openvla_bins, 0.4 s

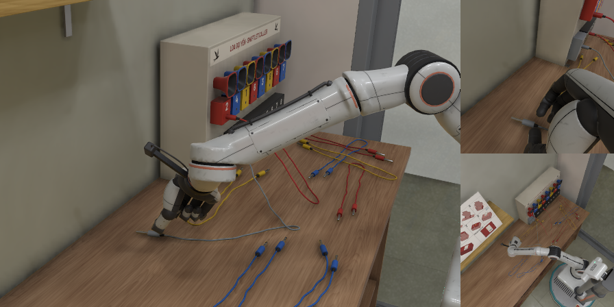R -154 154 1300, -50 77 40, 18 -35 92, 11, tips 24 44 155, 25 90 157, 9 62 105, -14 57 94, -30 55 85. Base. Camera 684, 4 -93 -37

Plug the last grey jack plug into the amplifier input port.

118 144 151 129 120 126 19 128 128 128 128 128 128 128 128 128 128 128 128 128 128 128 128 128 128
